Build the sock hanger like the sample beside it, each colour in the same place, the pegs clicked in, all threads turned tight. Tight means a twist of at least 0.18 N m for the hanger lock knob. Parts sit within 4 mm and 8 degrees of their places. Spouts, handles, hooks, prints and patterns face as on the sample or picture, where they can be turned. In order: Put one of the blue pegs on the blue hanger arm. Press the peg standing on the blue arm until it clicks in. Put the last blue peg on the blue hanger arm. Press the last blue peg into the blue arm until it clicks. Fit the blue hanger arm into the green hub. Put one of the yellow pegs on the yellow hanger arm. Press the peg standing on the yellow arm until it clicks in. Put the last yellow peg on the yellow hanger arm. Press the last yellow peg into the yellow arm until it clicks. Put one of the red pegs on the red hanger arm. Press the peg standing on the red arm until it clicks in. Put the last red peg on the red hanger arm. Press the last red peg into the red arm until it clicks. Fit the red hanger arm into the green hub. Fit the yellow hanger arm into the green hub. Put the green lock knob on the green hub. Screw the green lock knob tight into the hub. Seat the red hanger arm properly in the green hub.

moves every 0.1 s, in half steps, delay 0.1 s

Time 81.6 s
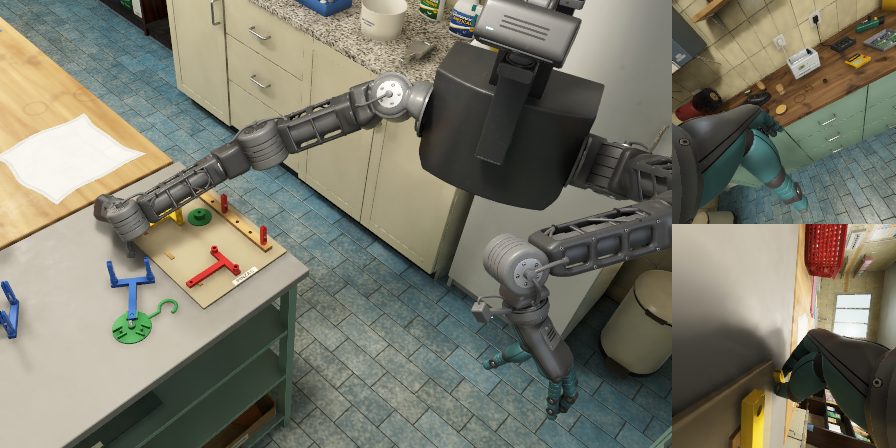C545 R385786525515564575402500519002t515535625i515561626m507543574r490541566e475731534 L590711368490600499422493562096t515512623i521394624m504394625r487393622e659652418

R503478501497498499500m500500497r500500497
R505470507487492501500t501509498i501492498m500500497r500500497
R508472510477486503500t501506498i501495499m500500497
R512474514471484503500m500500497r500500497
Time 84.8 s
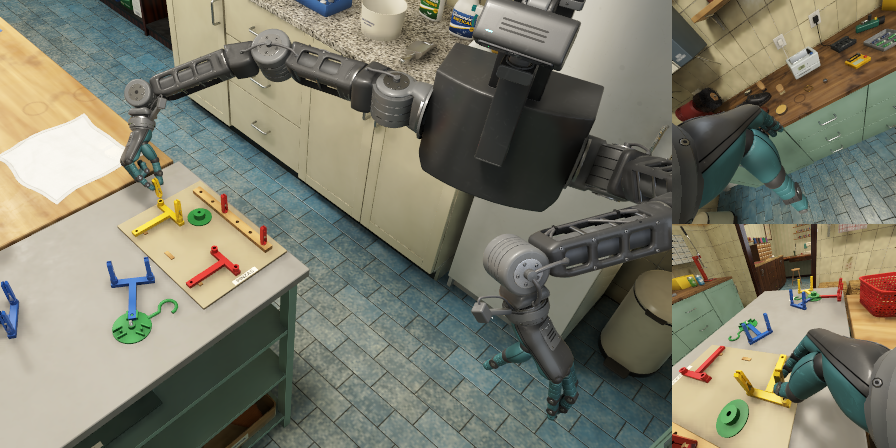C545 R408766532555574460434508425002t516535624i515560626m507544566r490542560e478700580 L590711368490600499422493562096t515512623i521394624m504394625r487393622e659653418

hold
hold
hold
R501502502496502506500
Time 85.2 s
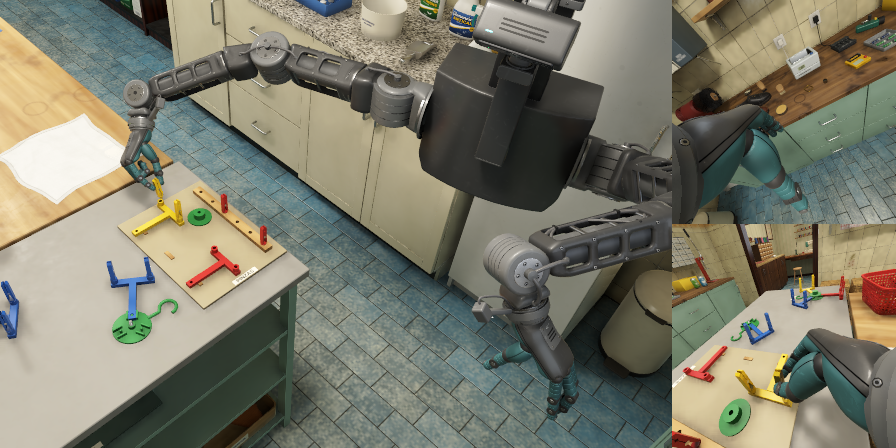C545 R408766532555573460434509425002t516535624i515560626m507544566r490542560e478701580 L590711368490600499422493562096t515512623i521394624m504394625r487393622e659653418

R502504504492504512500
R503506507490504513500
R504508505491504510500
R503506501494504507500
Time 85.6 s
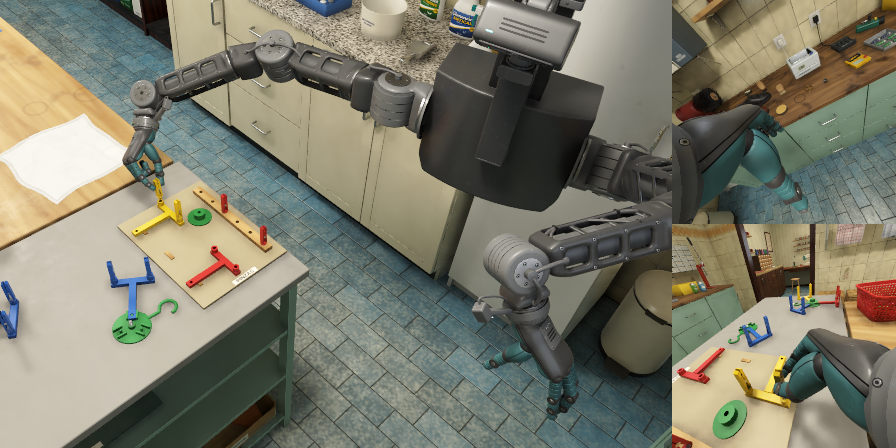C545 R408767533548575455432500427002t516535624i515560626m507544566r490542560e481701584 L590711368490600499422493562096t515512623i521394624m504394625r487393622e659653418

R500502500499502503500
hold
hold
R499500498500498500500
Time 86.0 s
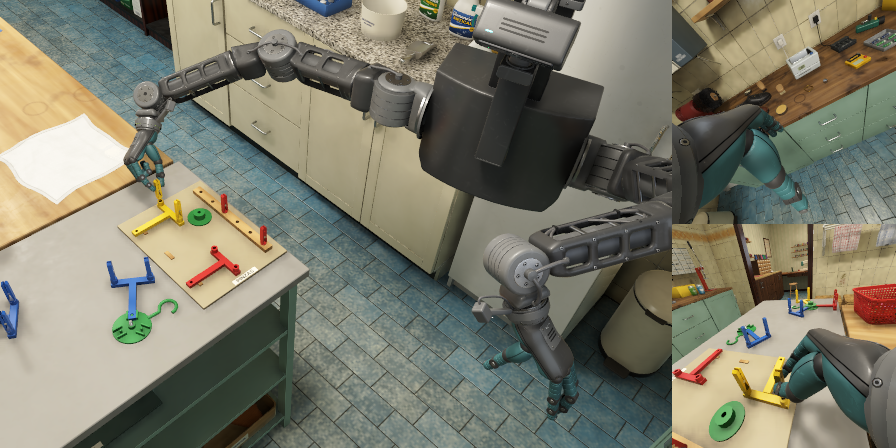C545 R408768533546575453431497427002t516535624i515560626m507544566r490542560e482702586 L590711368490600499422493562096t515512623i521394624m504394625r487393622e659653418

R499502498500496500500
R499510498
R502516499t499506498i501494498
R503512501
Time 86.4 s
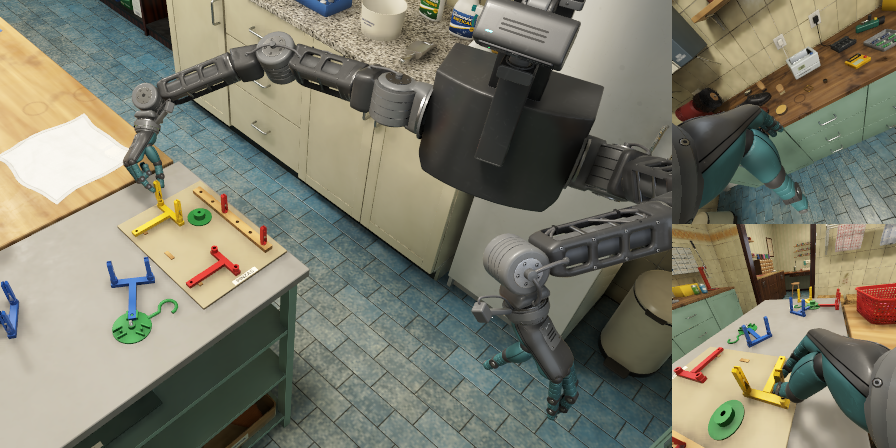C545 R408769532547575454433497426002t516535624i516560626m507544566r490542560e482704585 L590711368490600499422493562096t515512623i521394624m504394625r487393622e659653418

hold
hold
Rt500508498i501493498r500500499
Rt500510497i501491497m500501499r500500498
